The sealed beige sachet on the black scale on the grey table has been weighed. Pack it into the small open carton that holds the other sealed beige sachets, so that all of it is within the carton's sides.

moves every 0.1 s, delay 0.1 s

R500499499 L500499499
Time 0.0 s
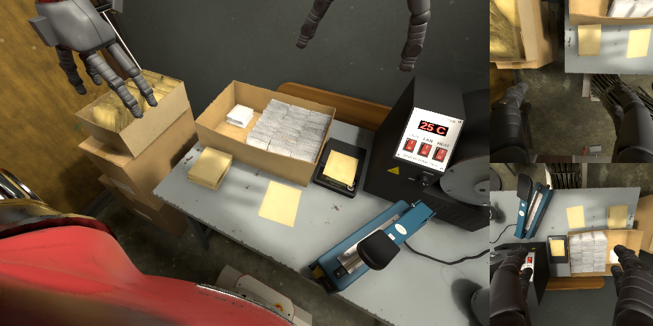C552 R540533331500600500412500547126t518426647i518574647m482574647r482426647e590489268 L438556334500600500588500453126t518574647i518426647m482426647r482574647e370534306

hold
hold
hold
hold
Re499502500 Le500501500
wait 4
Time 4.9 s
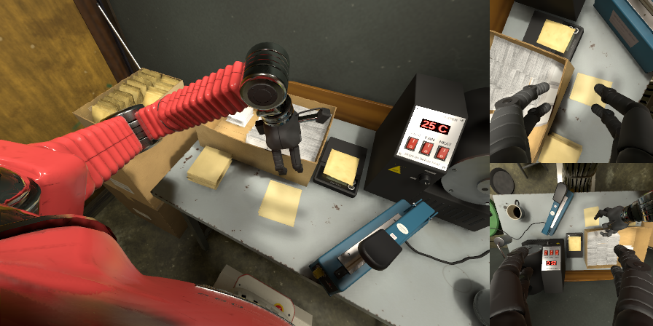C552 R566511317500600500412500547126t518426647i518574647m482574647r482426647e604480249 L530596331534593515490519402068t518542646i518458647m482458647r482542647e439578336

L554503495507511508500e559476506
L553511498507512508500
L549520502507512508500
L542527505507511508500
L535532507507510507500
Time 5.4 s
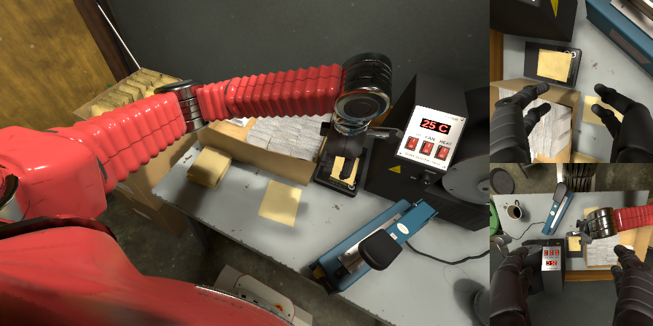C552 R566511317500600500412500547126t518426647i518574647m482574647r482426647e603480249 L558600330522595521467527410068t518542646i518458647m482458647r482542647e469567338

L525529507505508505500
L515522505503505503500
L508513503502503501500
L504507501501502501500
hold
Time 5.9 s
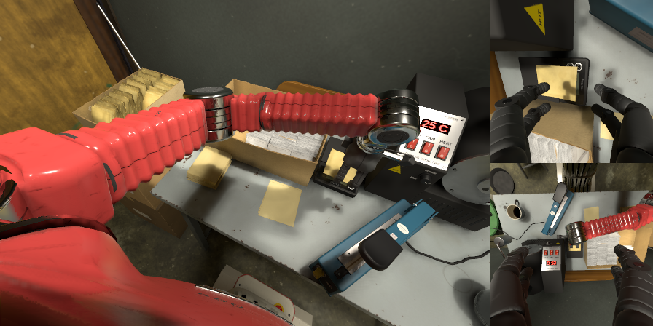C552 R566511317500600500412500547126t518426647i518574647m482574647r482426647e604480249 L570613333515595527453531417068t518542646i518458647m482458647r482542647e482567333

hold
hold
hold
hold
R499497498 L499498499
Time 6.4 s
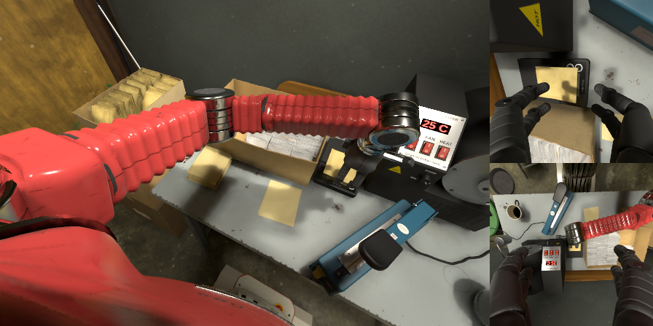C552 R566511317500600500412500547126t518426647i518574647m482574647r482426647e604480249 L571614333515595527453531417068t518542646i518458647m482458647r482542647e482567333

hold
hold
L500498499
hold
hold
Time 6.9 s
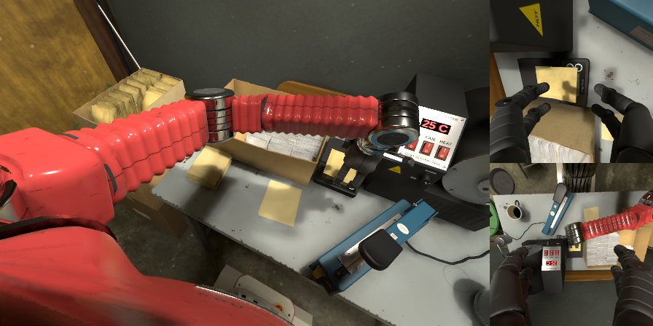C552 R566511316500600500412500547126t518426647i518574647m482574647r482426647e604480249 L571614333515595527453531417068t518542646i518458647m482458647r482542647e482568333

L499504500
L499511502499500500500
L499520504498499501500
L499526505497499501500e499509496
L499529505497499501500e499508496
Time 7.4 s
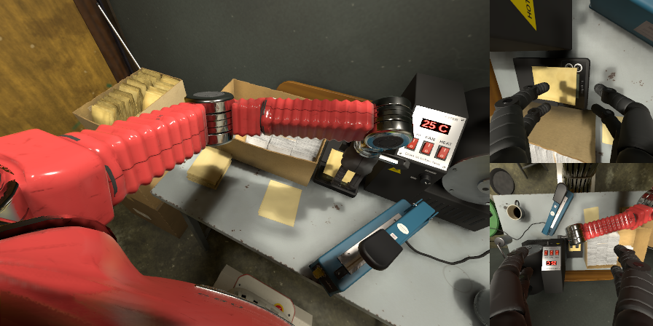C552 R566511316500600500412500547126t518426647i518574647m482574647r482426647e604480249 L570619334514596525453529417068t518542646i518458647m482458647r482542647e481570332

L499527505498499501500
L499522503
L499517502499500501500
L500511501
L500506499
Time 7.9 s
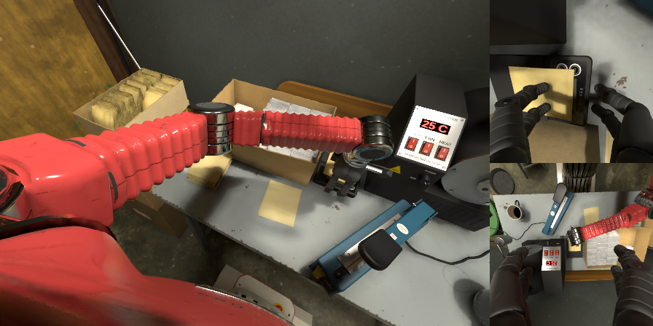C552 R566511317500600500412500547126t518426647i518574647m482574647r482426647e604480249 L570633337512597522453525415068t518542646i518458647m482458647r482542647e481574330

L498503496499501500500
L495503493497503501500
L492502489497505502500
L490502485498507501500m500503501
L488501482499508501500m500505501
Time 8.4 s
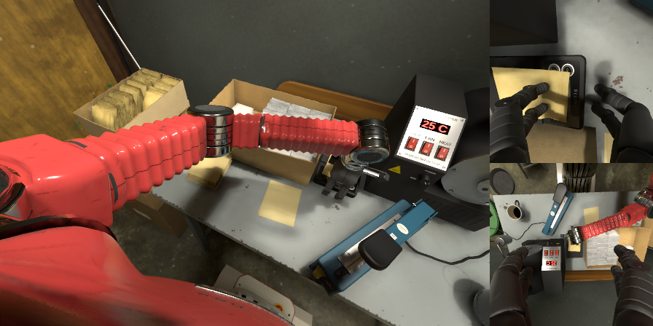C552 R566511317500600500412500547126t518426647i518574647m482574647r482426647e604480249 L569634335512597520450523417069t518542646i518457646m482454646r482542647e480575330

L487501481499508501500i500503500m500507500
L488501482499508501500i500503500m500509500
L489501483499507501500i500503500m500509500
L491501485499506501500i500504500m500509500
L492501488498505501500m500509500
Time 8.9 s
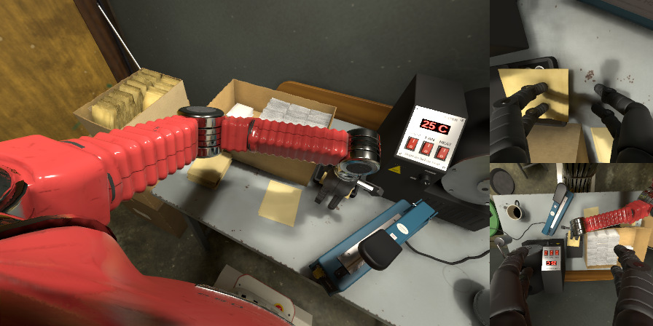C552 R566511317500600500412500547126t518426647i518574647m482574647r482426647e604480249 L563635326514597518439523424070t518542646i518456646m482455647r482542647e475577331

L494496491i500504500e496498503
L496491493499501501500i500505501m500508500e499495504
L498491496i500502501m500507500
Li500499500m500498500
Lm500495500
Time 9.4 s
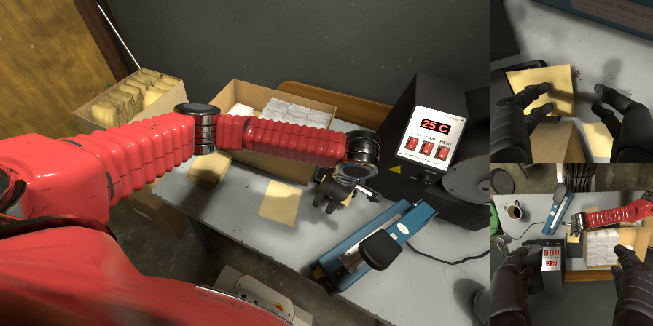C552 R566511316500600500412500547126t518426647i518574647m482574647r482426647e604480249 L561632322514598517435522427066t518542646i518460647m482463647r482542647e473576332

hold
Lt500499500i500501500m500502500r500499500
L500498499503500496500t500495500i500505500m500505500r500495500
L499497499508500493500
L499498499510500491500t500495500i500505500m500505500r500495500
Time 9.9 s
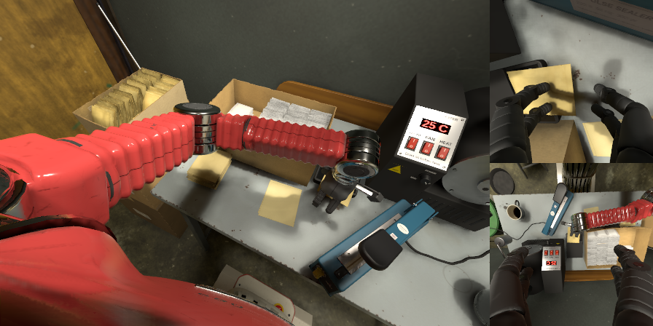C552 R566511316500600500412500547126t518426647i518574647m482574647r482426647e603480249 L561632322516597518436524427064t518541646i518460647m482462647r482540647e472576333

L501499499511499490500t500495500i500505500m500505500r500495500
L502501501509499492500t500495500i500505500m500505500r500495500
L502502502507499494500t500495500i500505500m500505500r500495500
L503502503506499495500t500495500i500505500m500505500r500495500
L503502502505500495500t500495500i500505500m500505500r500495500
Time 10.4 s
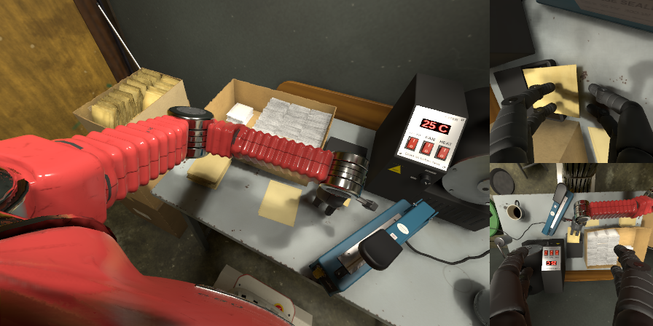C552 R566511316500600500412500547126t518426647i518574647m482574647r482426647e604480249 L562632323529589534442545432049t518533647i518468647m482469647r482533647e468579332

L504502502506500495500t500495500i500505500m500505500r500495500
L504502503506499495500t500495500i500505500m500505500r500495500
L503501502507499494500t500495500i500505500m500505500r500495500
L502499501508499493500t500495500i500505500m500505500r500495500e497503499
L501499500506499495500t500495500i500505500m500505500r500495500
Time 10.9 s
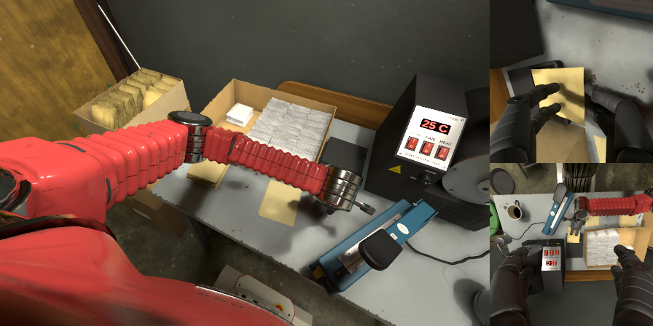C552 R566511316500600500412500547126t518426647i518574647m482574647r482426647e604480249 L564634325537582544447557437033t518525647i518475647m482476647r482526647e467582331

L502499501t500495500i500505500m500505500r500495500
Lt500495500i500505500m500505500r500495500
L499497499t500495500i500505500m500505500r500495500
L498496498t500495500i500505500m500505500r500495500
L498496498t500495500i500505500m500505500r500495500
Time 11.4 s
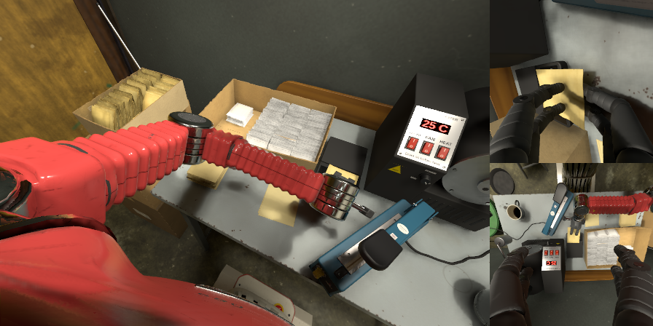C552 R566511316500600500412500547126t518426647i518574647m482574647r482426647e604480249 L565634326540578548450563440018t518517647i518482647m482484647r482518647e467582331

L498496498t500495500i500505500m500505500r500495500
L498495498t500495500i500505500m500506500r500495500
L499494498t500495500i500506500m500506500r500495500
L499494498t500495500i500506500m500506500r500495500
L499493497t500495500i500506500m500506500r500495500
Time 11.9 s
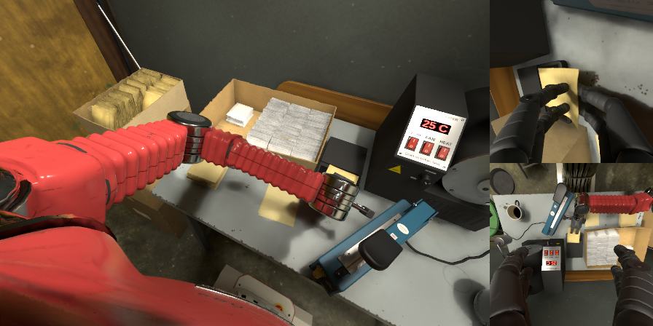C552 R566511316500600500412500547126t518426647i518574647m482574647r482426647e604480249 L564632325540578548450563440003t518509647i518489647m482491647r482511647e467582331

L498492498t500495500i500507500m500506500r500494500
L498490499499500501500t500493499i500508499m500507499r500493499
L499486499498500502500t500497499i500504498r500492499
L499478498495500504500t500494497i500509496m500509496r500492497
L498471497493500506500t500491496i500514494m500514494r500488495e507483507
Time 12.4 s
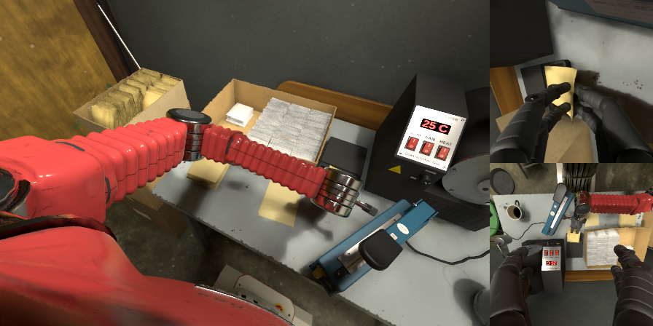C552 R566511316500600500412500547126t518426647i518574647m482574647r482426647e604480249 L564627324539579547450561439000t518506648i518491649m482492650r482509649e467580332

L498467497492500507500e509480508
L498465497492500507500e511480507
L498466497492500507500
L498466498492500507500
L498474498494500505500
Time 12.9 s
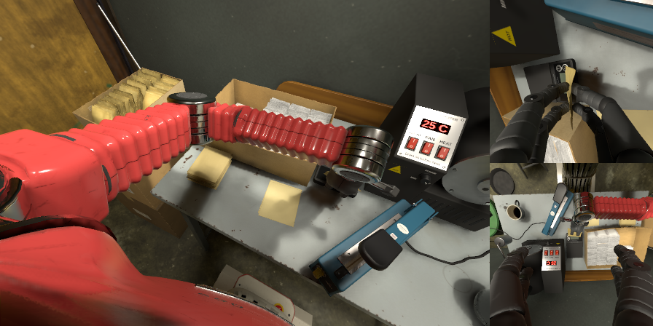C552 R566511317500600500412500547126t518426647i518574647m482574647r482426647e604480249 L563611323530589535443546432000t519503647i518489650m482493649r482509649e472571336

L499481498496500504500
L499490498
hold
hold
hold
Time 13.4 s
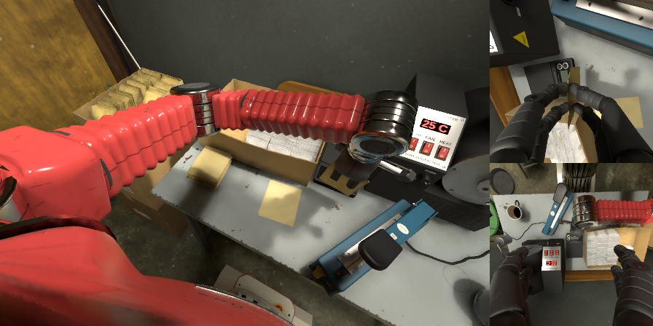C552 R566511317500600500412500547126t518426647i518574647m482574647r482426647e604480249 L562603322524593529441538429000t519502646i518489650m482492649r482509649e475567337

hold
hold
L493493500500498499500
L486486501499495499500
L477477502499491498500e486485510
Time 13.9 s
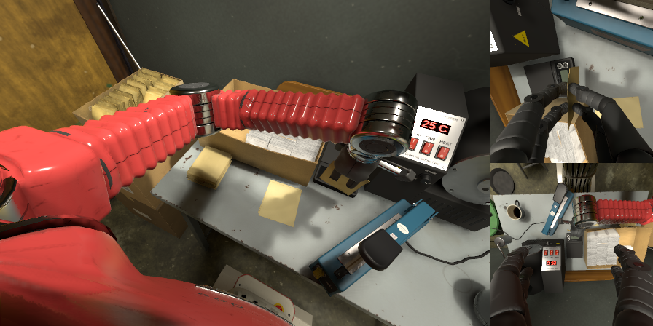C552 R566511317500600500412500547126t518426647i518574647m482574647r482426647e603480249 L561603322524592529442538428000t519502646i518489651m482492649r482509649e474567337

L469470502500489497500e479468517
L461467504500487497500e471456520
L456466507500485497500e465451519
L453469510499484496500e458456515
L452474512499484496500e454462510
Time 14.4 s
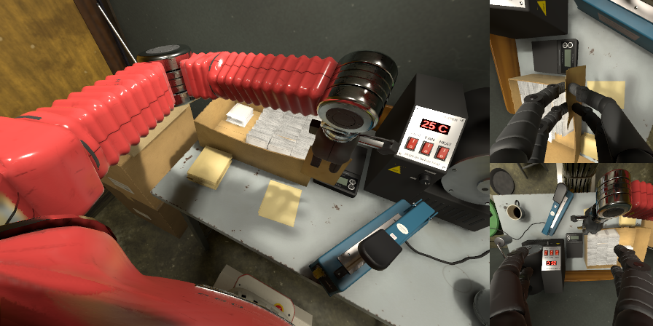C552 R566511317500600500412500547126t518426647i518574647m482574647r482426647e604480249 L544588325523591534460541418000t519501646i518488651m482493649r482509648e461550345

L449478516499484497500e450473505
L449482517499484497500e449485500
L449487519499484497500
L449491522499485497500
L449495524499485497500
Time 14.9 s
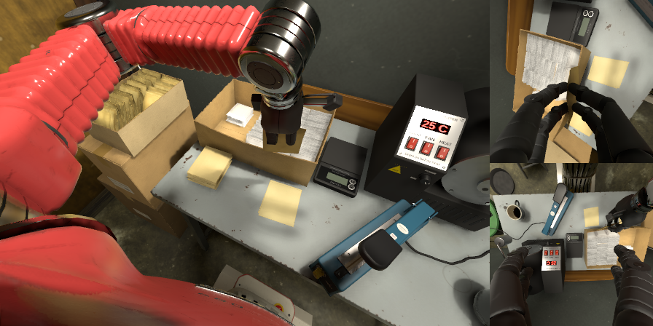C552 R566511317500600500412500547126t518426647i518574647m482574647r482426647e604480249 L517578333519590539489541410000t519502646i518488651m482493649r482509649e434538347

L450497524500485497500
L450498523500486497500
L450497524500485497500
L450497524500485497500
L450498524500485496500
